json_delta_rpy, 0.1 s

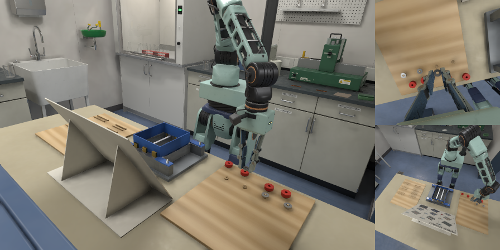R 453 356 102, 1 0 -100, -1 -100 0, 22. Base. Camera 1103 628 521, -72 -57 -40, -63 77 3

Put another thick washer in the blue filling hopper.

{"arm": {"position": {"x": -2.3, "y": -17.7, "z": 11.3}, "rotation": {"roll": 0.2, "pitch": 0.0, "yaw": 0.0}, "grip": 0.00}}
